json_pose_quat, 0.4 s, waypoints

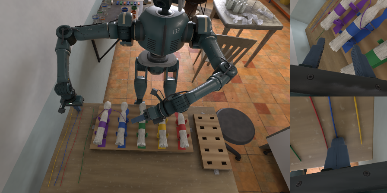R 414 -499 -16, 0 0 -100, 4 -100 0, 0. L 561 -122 174, 9 -80 -60, -50 48 -72, 50. Base. Camera 838 -95 771, -56 1 -83, -2 100 2
{"right": {"position": [0.414, -0.499, -0.016], "rotation": [0.000, -1.000, -0.021, 0.002], "gripper": 0.000}, "left": {"position": [0.561, -0.122, 0.174], "rotation": [0.076, 0.250, -0.858, 0.442], "gripper": 0.050}, "base": [0.000, 0.000, 0.000]}

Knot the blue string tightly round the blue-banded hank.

{"right": {"position": [0.424, -0.499, 0.018], "rotation": [0.006, -1.000, -0.021, -0.003]}, "left": {"position": [0.560, -0.125, 0.167], "rotation": [0.139, 0.312, -0.821, 0.457]}}
